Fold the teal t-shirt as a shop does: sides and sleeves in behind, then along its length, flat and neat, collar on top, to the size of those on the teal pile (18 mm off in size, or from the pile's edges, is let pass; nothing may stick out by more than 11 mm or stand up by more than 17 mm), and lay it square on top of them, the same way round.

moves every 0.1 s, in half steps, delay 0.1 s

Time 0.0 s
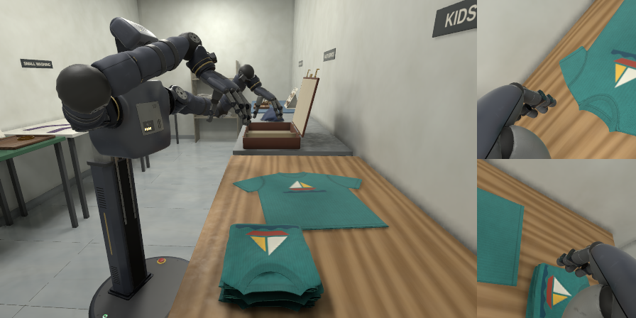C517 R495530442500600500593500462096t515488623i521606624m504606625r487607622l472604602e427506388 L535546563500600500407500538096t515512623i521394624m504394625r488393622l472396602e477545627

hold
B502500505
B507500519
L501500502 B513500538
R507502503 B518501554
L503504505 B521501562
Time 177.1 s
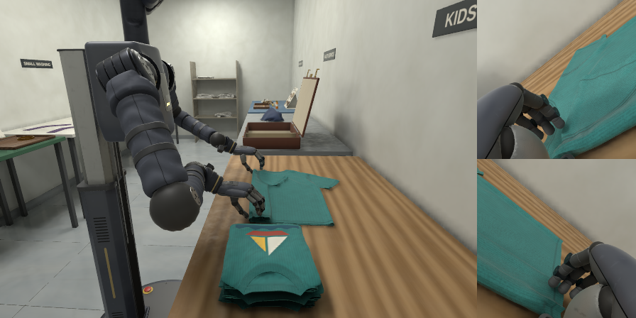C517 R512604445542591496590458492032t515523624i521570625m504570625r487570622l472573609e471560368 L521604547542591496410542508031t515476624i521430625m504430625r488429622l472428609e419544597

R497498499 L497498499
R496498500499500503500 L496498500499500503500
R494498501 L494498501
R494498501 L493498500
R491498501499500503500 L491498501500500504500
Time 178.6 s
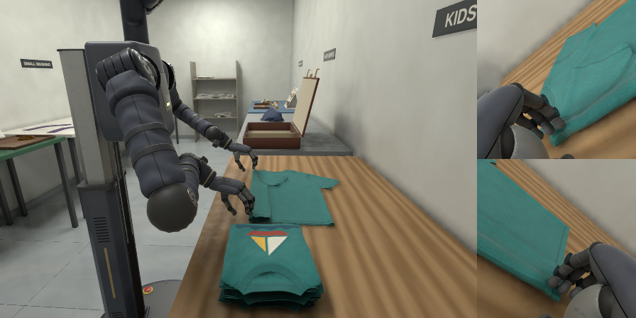C517 R503602445528596498595472491032t515523624i521570625m504570625r487570622l472573609e470560368 L512602548529596497405529508031t515476624i521430625m504430625r488429622l472428609e420533602

R500468500500500512500 L500466500501502513500
R500462500501500513500 L500462500500500512500
R500462500503500512500e520490502 L500462500500500512500
R500474500e515492502 L500474500
R502490499499500503500
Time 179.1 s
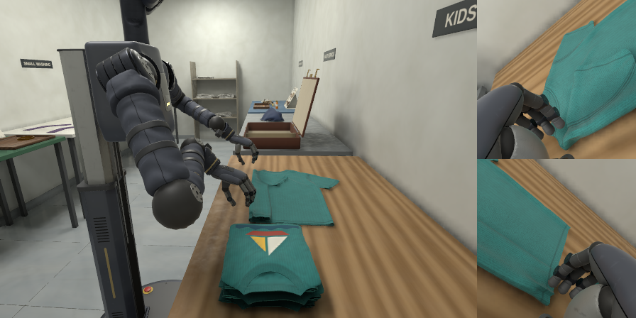C517 R503594446518598499598482491032t515523624i521570625m504570625r487570622l472573609e474558367 L512593548518598498402518509031t515476624i521430625m504430625r488429622l472428609e424526605

hold
hold
R512498500 L507496496501494502500t500497500i500503500m500504500r500503500l500503500
R522494498501500502500 L516494492501490502500t500492498i500504499m500502499
R532492495 L523492491499486503500t500498500i500503500m500503500
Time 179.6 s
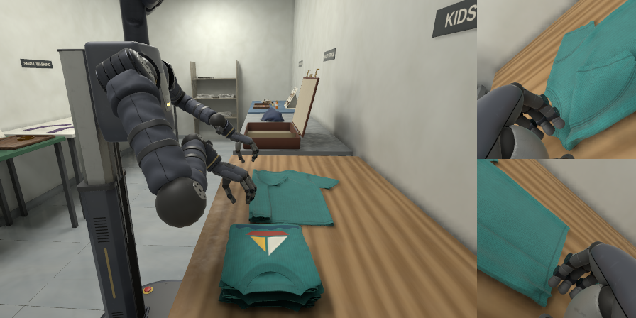C517 R505593445517599499598483491032t515523624i521570625m504570625r487570622l472573609e475557367 L513592548517599499402517506028t515475624i521432625m504432625r488431622l472429609e426529604

R536490494500500504500 L524492490499484503500t501490498i500505499m500502500
R542490496 L526490489499482503500t500502501i500500501m500501501
R545490494500500504500 L528492488499480503500t501493498i500504499m500502499
R550490493500500504500 L529494487500478504500t499505501i500498500m500499500
R552490494500500504500e521478496 L534494486500478504500i500498500m500499500
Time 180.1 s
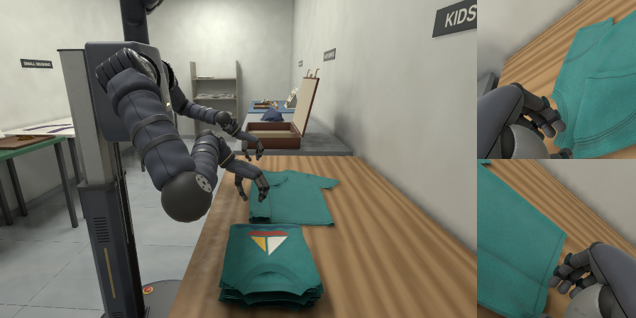C517 R515590444513599499599487491032t515523624i521570625m504570625r487570622l472573609e479553366 L520590545514599500402514490017t516467623i521436625m504434625r488432622l472430609e432541599

R554492493500500504500e523476495 L534494486500476504500i500497501
R559494492500500504500 L534496486499474503500
R559494492500500504500 L536498485499474503500e551540460
R560494491500500504500 L536498485500474504500
R562498490500500504500 L536498485499472505500
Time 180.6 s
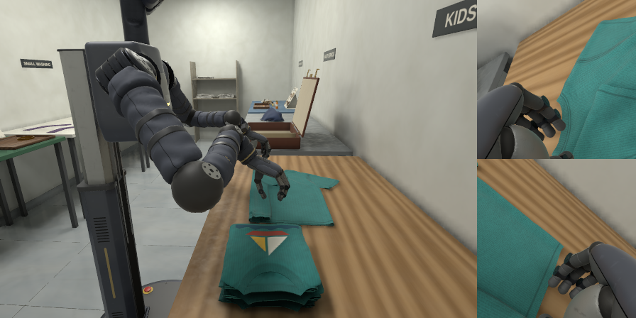C517 R530588442509600499599491491032t515523624i521570625m504570625r487570622l472573609e484548365 L529589541510599503406511468025t515473624i521433625m504433625r488432622l472430609e445553588

R563500492500500504500 L533500485498472504500
R561502493502500503500 L534502486499472503500
R561502493502500503500 L532506487498472504500
R560504494e520488509 L531508486498472504500
R560504494499500503500 L529510487498472504500
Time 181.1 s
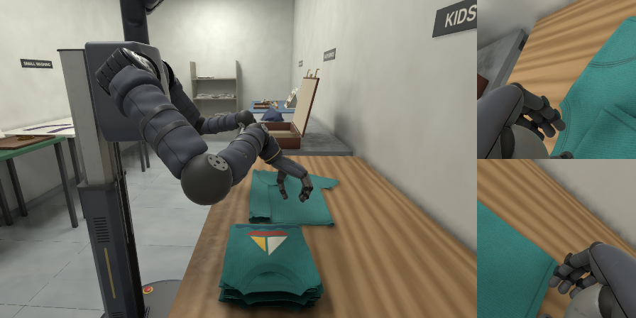C517 R545589440505600500600495491032t515523624i521570625m504570625r487570622l472573609e488546367 L537590538506600503416506446025t515473624i521433625m504433625r488432622l472430609e455559578

R556506492 L529514487498472504500
R554508493501500502500 L528516488498474501500
R552508494501500502500 L524516490498476501500
R548510494 L523516491498478504500
R544510495501502502500 L521516492498480504500
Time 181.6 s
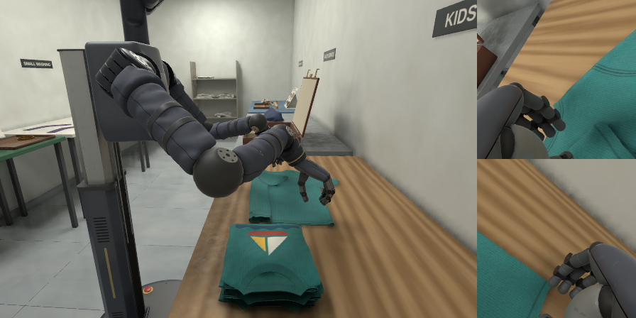C517 R560591438502600500600498491032t515523624i521570625m504570625r487570622l472573609e493544371 L544594534502600502432503427025t515473624i521433625m504433625r488432622l472430609e464563565

R540510497501500502500 L518516491498482501500
R535508495499500503500 L515512493500484500500
R527506495 L511510495498486501500
R517502497 L507506496
L502502499500498500500
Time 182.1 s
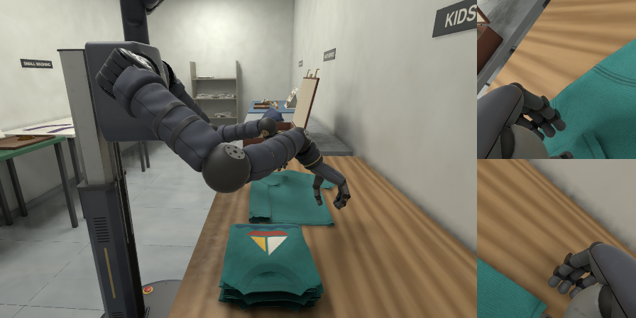C517 R571593437500600500600500491032t515523624i521570625m504570625r487570622l472573609e496544375 L549598532500600500445500416025t515473624i521433625m504433625r488432622l472430609e470565557

L500500500
R498500501
hold
hold
L500504500
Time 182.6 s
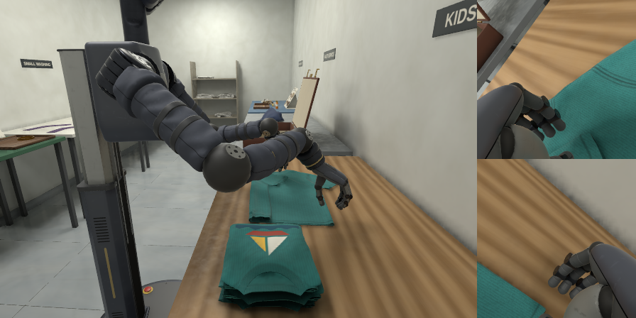C517 R571593437500600500600500491032t515523624i521570625m504570625r487570622l472573609e496544375 L549598532500600500445500416025t515473624i521433625m504433625r488432622l472430609e470564557

L500510500
L498514501
L498516501
L500518500
L500520500e498500501
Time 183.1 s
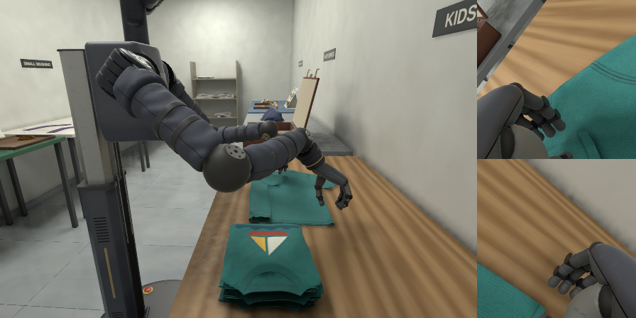C517 R571593437500600500600500491032t515523624i521570625m504570625r487570622l472573609e496544375 L549601532500600500445500416025t515473624i521433625m504433625r488432622l472430609e469565556

L500518500e499498503
L501516502
L501514502
L500512500
hold
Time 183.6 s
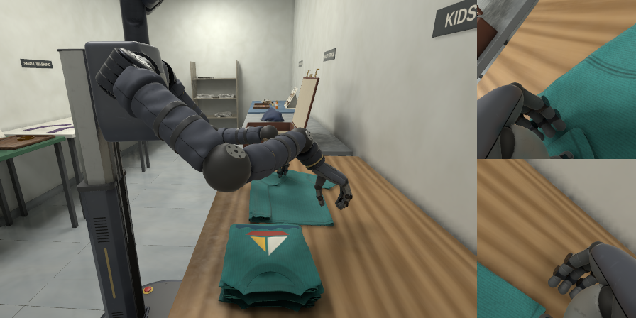C517 R571593437500600500600500491032t515523624i521570625m504570625r487570622l472573609e496544375 L550606533500600500445500416025t515473624i521433625m504433625r488432622l472430609e468565556

L500502500
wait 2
L499500498t500496500i500505500m500504500r500506500l500505500
L497500495
L496500493t500496500i500506500m500505500r500506500l500505500
L497500495t500496500i500506500m500505500r500506500l501505500
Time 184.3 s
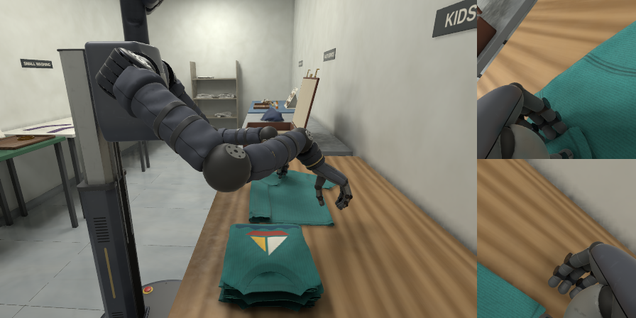C517 R571593437500600500600500491032t515523624i521570625m504570625r487570622l472573609e496544375 L549606532500600500445500416017t515469624i521438626m504437625r488438622l472435609e468566556

L497500495i500506500m500505500r500506500l500505500
L497500495t500497500i500506500m500505500r500506500l500505500
L497500495t500496500i500506500m500505500r500506500l500504500
L495500496t500496500i500506499m500505500r500506500l500505500
L494500494t500496500i500507499m500505500r500506499l500505500
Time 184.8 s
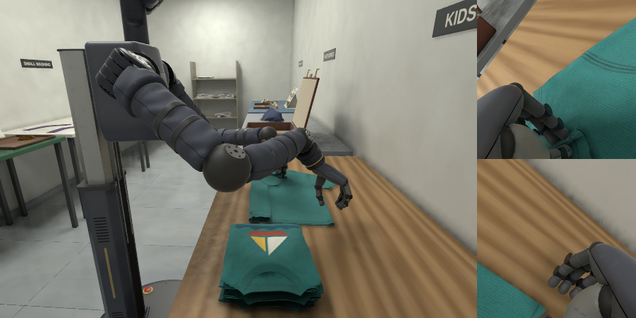C517 R571593437500600500600500491032t515523624i521570625m504570625r487570622l472573609e496544375 L548606531500600500445500416004t515464624i521446626m504444625r488447622l472442609e468566555

L497500495t500496500i500506499m500505500r500506499l500505500
L498500497t500495500m500505500l501505500
Lt500493500m500506500r500502500l501505500
Lt501490497i499506498m500503498
Lt502475490i498515494m501508496l500502500
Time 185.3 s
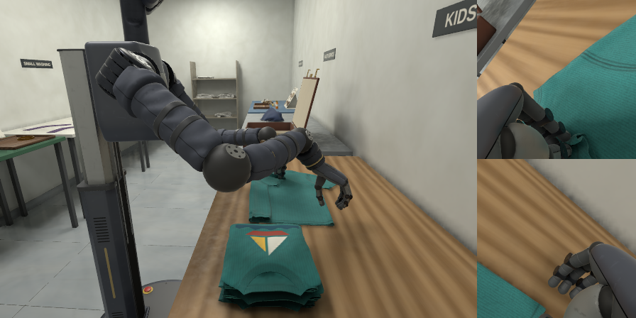C517 R571593437500600500600500491032t515523624i521570625m504570625r487570622l472573609e496544375 L548606530500600500445500416000t515463626i522449626m504449627r487453621l473450609e468566555

Lt504463481i497522490m501511494
Lt505460478i496524488m501512494
Li496523488
Lt505460478
hold
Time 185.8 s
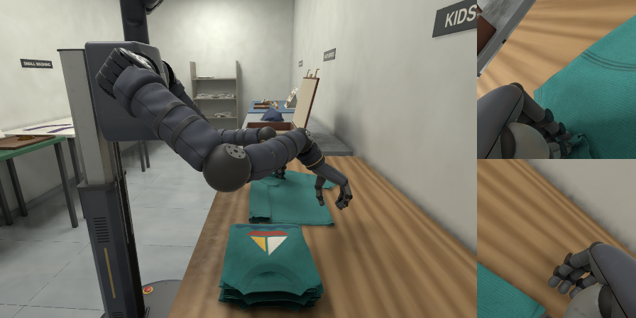C517 R571593437500600500600500491032t515523624i521570625m504570625r487570622l472573609e496544375 L548606530500600500445500416000t516461625i522449626m504453625r487453621l472451609e468566555

L501496502
L501492502
L501488502
L501486502
L502484503
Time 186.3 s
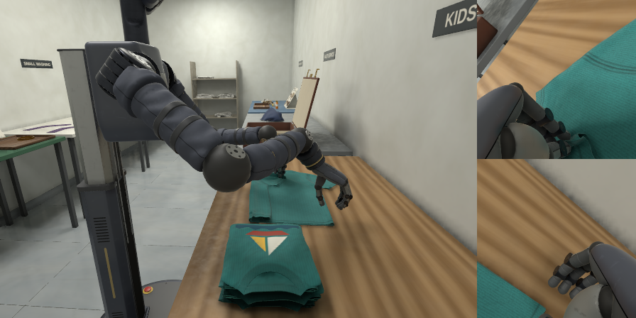C517 R571593437500600500600500491032t515523624i521570625m504570625r487570622l472573609e496544375 L548605530500600500445500416000t516461625i522449626m504453625r487453621l472451609e468566555

L502484503
L502486503
L502486503
L502488503
L501490502
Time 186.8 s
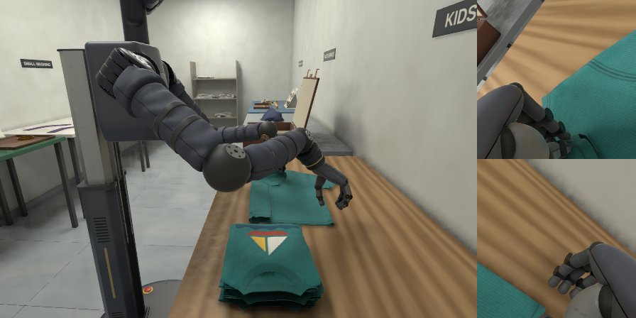C517 R571593437500600500600500491032t515523624i521570625m504570625r487570622l472573609e496544375 L549601531500600500445500416000t516461625i522449626m504453625r487453621l472451609e469565556

hold
L500498500
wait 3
L504500500
L511500498
L515500498
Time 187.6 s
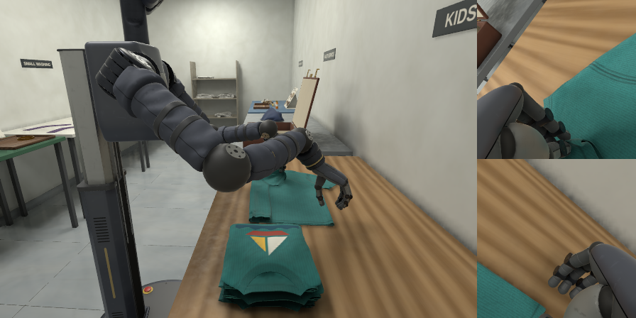C517 R571593437500600500600500491032t515523624i521570625m504570625r487570622l472573609e496544375 L549600531500600500445500416000t516461625i522449626m504453625r487453621l472451609e470565556

L515498498
L515498498
L515500498
L512502500
L509502499
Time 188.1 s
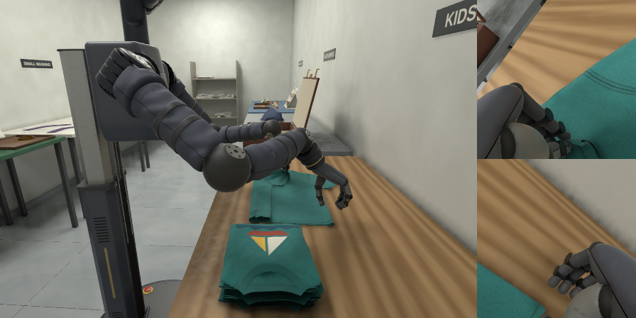C517 R571593437500600500600500491032t515523624i521570625m504570625r487570622l472573609e496544375 L553600531500600500445500416000t516461625i522449626m504453625r487453621l472451609e473564554

L506506499
L506512499
L504516500
L503516501
L501514502
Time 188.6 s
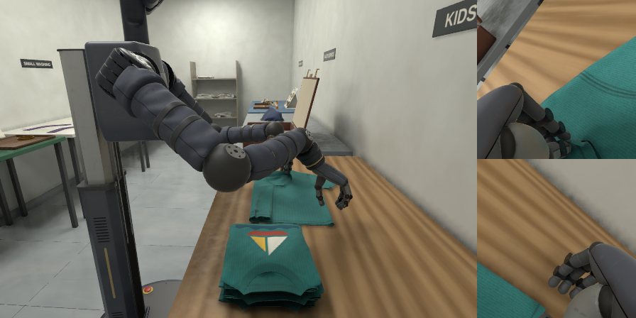C517 R571593437500600500600500491032t515523624i521570625m504570625r487570622l472573609e496544375 L555602530500600500445500416000t516461625i522449626m504453625r487453621l472451609e473564553

L502512499
hold
L500504500
hold
L498500501
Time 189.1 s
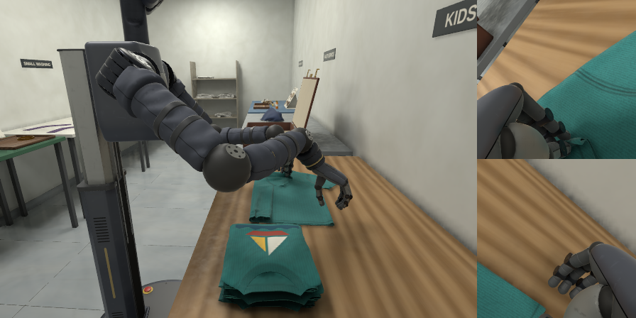C517 R571593437500600500600500491032t515523624i521570625m504570625r487570622l472573609e496544375 L555605530500600500445500416000t516461625i522449626m504453625r487453621l472451609e473564552

hold
Lt504463480i497523489m501508495r500499500l500499500
Lt502478490i498509496m500499498r499492501l499494501
Lt500501498i499493499m500486500r500487501l499486501
Lt500513500i500485500m500480502r500485500l500481500
Lt500517500i500483500m501482501
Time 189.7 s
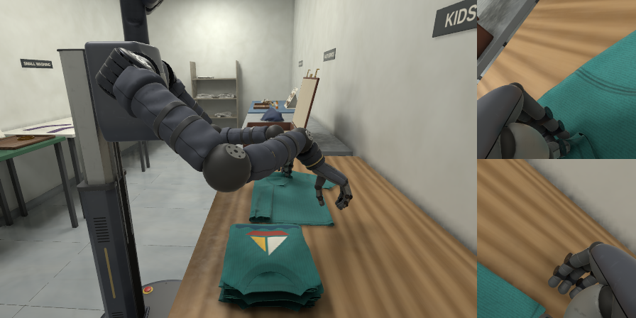C517 R571593437500600500600500491032t515523624i521570625m504570625r487570622l472573609e496544375 L555605530500600500445500416000t515459623i521445626m503445624r487444622l471442610e473564552

Lt500514501i500489500m501491500r500491499
Lt500505500i500497499m500498499
Lm500501500
Lt500499500i500501500
hold
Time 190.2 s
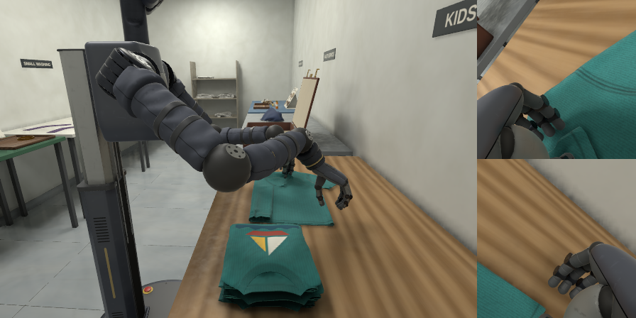C517 R571593437500600500600500491032t515523624i521570625m504570625r487570622l472573609e496544375 L555605530500600500445500416027t515474624i521432625m504433625r487432621l472431609e473564552

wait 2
L501500502
L504498507
L508498514
L509498515
L511494514
L511484510500504500500e510488513
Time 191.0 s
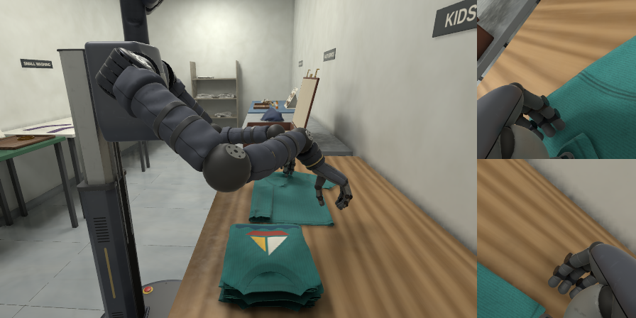C517 R571593437500600500600500491032t515523624i521570625m504570625r487570622l472573609e496544375 L557605533500600500445500416027t515474624i521432625m504433625r487432621l472431609e473564553

L510476505500506500500
L510472505500508500500
L511470503500512500500
L513468499500518500500
L511468495500522500500
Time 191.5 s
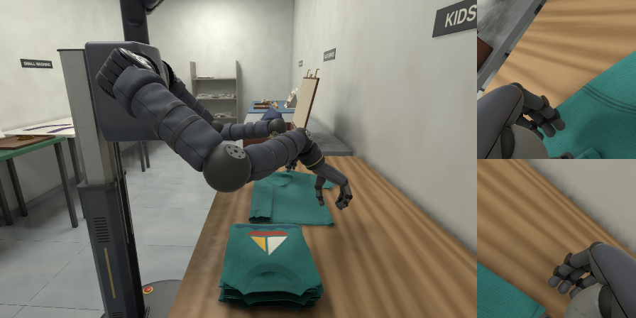C517 R571593437500600500600500491032t515523624i521570625m504570625r487570622l472573609e496544375 L560598534500600500438500421027t515474624i521432625m504433625r487432621l472431609e476560557

L510470494500524500500
L512472493500526500500
L512472493500526500500
L509476492500524500500
L508480490499522498500
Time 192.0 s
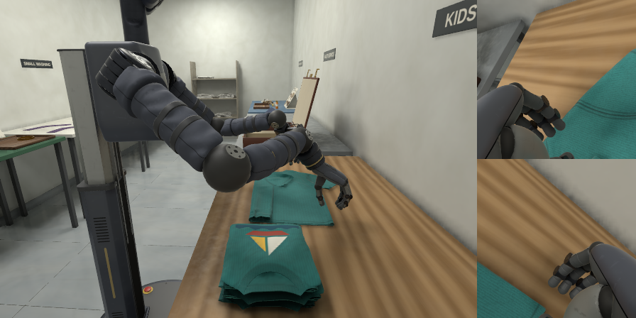C517 R571593437500600500600500491032t515523624i521570625m504570625r487570622l472573609e496544375 L563591533499600500423500436027t515474624i521432625m504433625r487432621l472431609e477558560

L506484491499520498500
L504488491500518500500
L504492491500512500500
L501496495500506500500
hold
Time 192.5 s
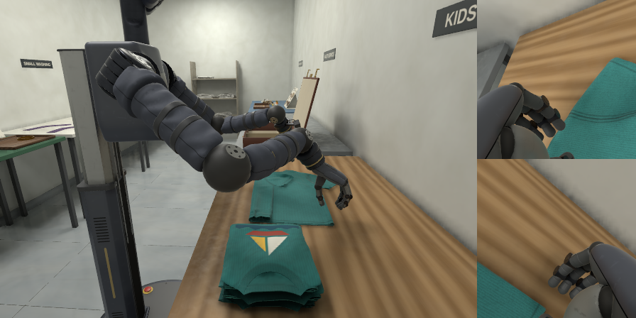C517 R571593437500600500600500491032t515523624i521570625m504570625r487570622l472573609e496544375 L565587530500600500413500450027t515474624i521432625m504433625r487432621l472431609e477556562

hold
hold
R497500499 B501500500
R493500500 B503500500
R489500497 B506500500
R485500498e495494489 B508500500
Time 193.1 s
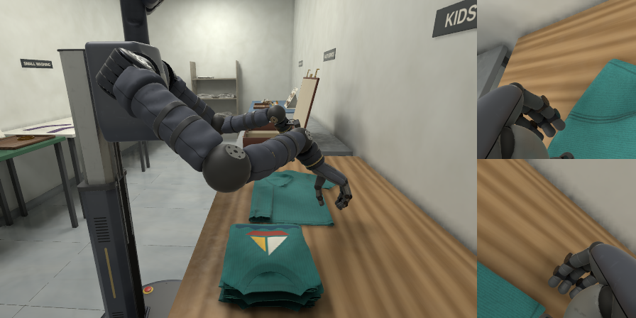C517 R571593437500600500600500491032t515523624i521570625m504570625r487570622l472573609e497544374 L565587530500600500413500450027t515474624i521432625m504433625r487432621l472431609e478556562

R480500498 B510500501
R477500500 L501500502 B512500501
R472500500 L499500503 B513500501
R471502499 B514500501
R470502497 B515500501
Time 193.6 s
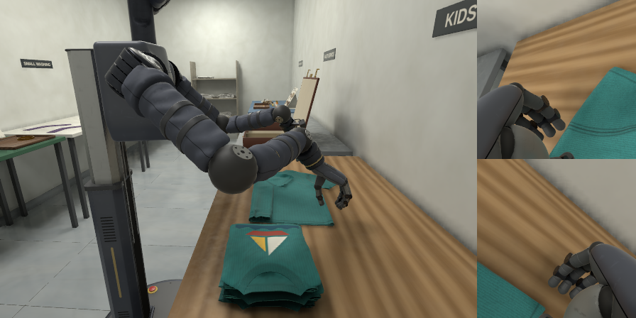C517 R571593437500600500600500491032t515523624i521570625m504570625r487570622l472573609e500543372 L571587531500600500413500450027t515474624i521432625m504433625r487432621l472431609e483556563

R470500497 B516500501
R470500497 B516500501
R470500497 B515500501
R473498498 B513500501
R475498497 B512500501
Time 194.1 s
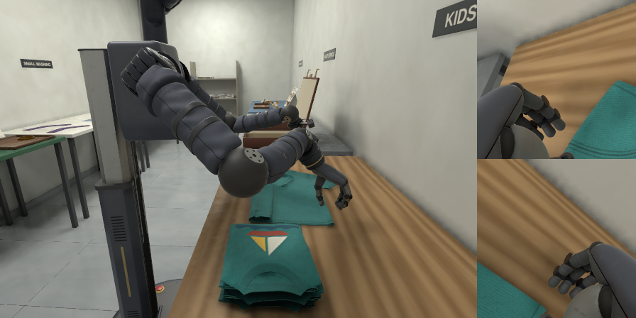C517 R571593437500600500600500491032t515523624i521570625m504570625r487570622l472573609e504544370 L579587532500600500413500450027t515474624i521432625m504433625r487432621l472431609e491556564

R478500495 L499498498 B511500500
R484500496 L501500497 B509500500
R487500498 B506500499
B503500499
R495498499
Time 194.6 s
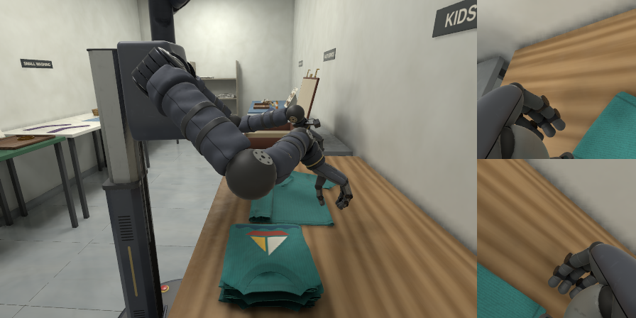C517 R571593437500600500600500491032t515523624i521570625m504570625r487570622l472573609e508544368 L584587533500600500413500450027t515474624i521432625m504433625r487432621l472431609e496556564

hold
L499498498
hold
R501502502 L500500500
hold
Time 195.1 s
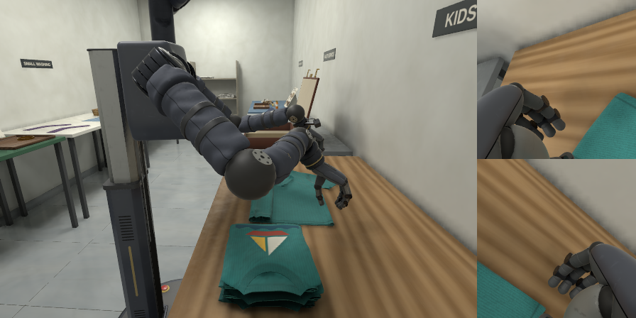C517 R571593437500600500600500491032t515523624i521570625m504570625r487570622l472573609e507544368 L584587532500600500413500450027t515474624i521432625m504433625r487432621l472431609e496556564

hold
L504500495500506500500
L509500492500514500500
L514500489500518500500
L514500489500520500500
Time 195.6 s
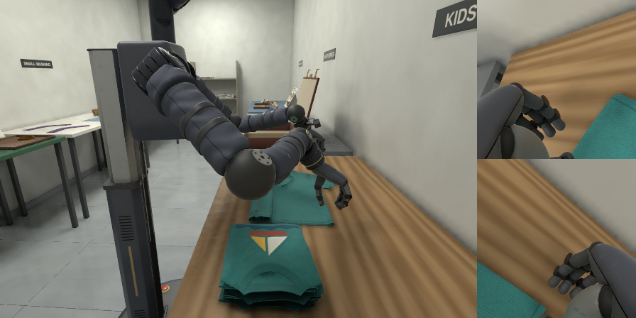C517 R571593437500600500600500491032t515523624i521570625m504570625r487570622l472573609e507544368 L585587531500600500411500454027t515474624i521432625m504433625r487432621l472431609e497555564

L517500485500524500500
L517502485500526500500
L518502484498528501500
L518504484498530501500
L519504481500532500500
